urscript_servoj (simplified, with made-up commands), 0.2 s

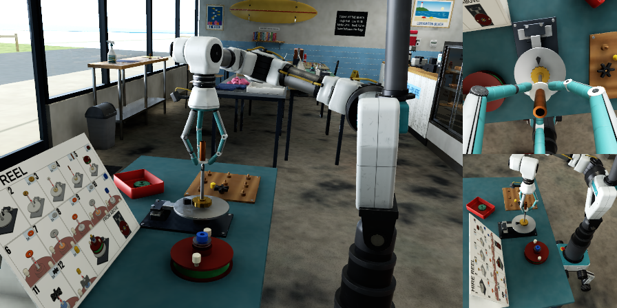R joints 109 19 -86 92 -78 98 12, 485 46 196, 0 0 -100, -47 -88 0, 31, tips 0 -22 199, 19 11 199, -19 11 199. Torso joints 268. Base. Camera 105 1030 540, 28 -92 -29, -95 -30 5
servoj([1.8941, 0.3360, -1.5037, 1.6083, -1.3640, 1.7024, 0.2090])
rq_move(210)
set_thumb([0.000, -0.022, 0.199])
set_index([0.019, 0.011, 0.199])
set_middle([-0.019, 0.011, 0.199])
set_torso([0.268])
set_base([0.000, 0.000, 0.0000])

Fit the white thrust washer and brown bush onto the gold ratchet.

servoj([1.8849, 0.3377, -1.5090, 1.6160, -1.3729, 1.6934, 0.2128])
rq_move(231)
set_thumb([0.000, -0.015, 0.197])
set_index([0.007, 0.004, 0.194])
set_middle([-0.008, 0.005, 0.195])
